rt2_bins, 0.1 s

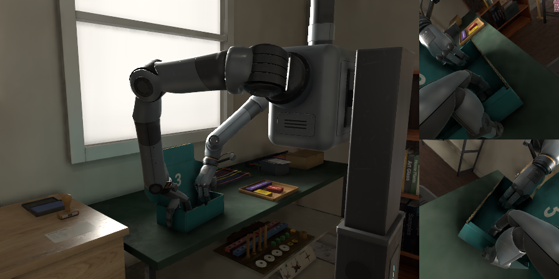R 512 -112 843, -3 -18 -98, -7 98 -18, 3, tips 15 36 122, 24 56 123, 6 56 120, -14 43 56. L 495 91 822, 0 10 -100, -1 100 10, 59, tips 16 -8 123, 27 -85 124, 6 -83 124, -13 -41 65. Base. Camera -291 869 1296, 63 -76 -16, -77 -63 0

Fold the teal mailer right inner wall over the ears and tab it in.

0 128 128 128 128 128 128 254 128 128 128 128 128 128 128 128 128 128 128 128 128 128 128 128 128 128 103 128 128 128 128 128 128 128 128 128 128 128 128 128 128 128
